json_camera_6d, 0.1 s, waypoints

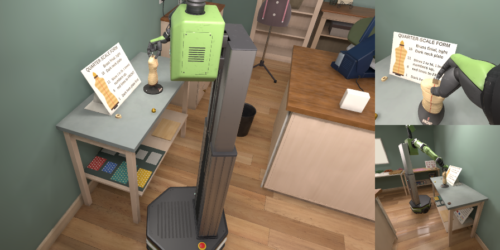R -220 -437 1738, -26 94 24, -94 -30 16, 15, tips 15 25 124, 15 65 125, 7 45 63, -10 43 56. Base. Camera 1811, 6 -77 -64
{"arm": {"position": [-0.220, -0.437, 1.738], "rotation": [-0.219, 0.181, -0.959, -0.941, -0.299, 0.158], "gripper": 0.015, "thumb": [0.015, 0.025, 0.124], "index": [0.015, 0.065, 0.125], "middle": [0.007, 0.045, 0.063], "ring": [-0.010, 0.043, 0.056]}, "base": [0.000, 0.000, 0.000]}

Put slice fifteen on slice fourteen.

{"arm": {"position": [-0.221, -0.437, 1.738], "rotation": [-0.221, 0.170, -0.960, -0.942, -0.293, 0.165], "gripper": 0.015, "thumb": [0.015, 0.024, 0.124], "index": [0.015, 0.066, 0.125], "middle": [0.007, 0.045, 0.063], "ring": [-0.010, 0.043, 0.056]}, "base": [0.000, 0.000, 0.000]}
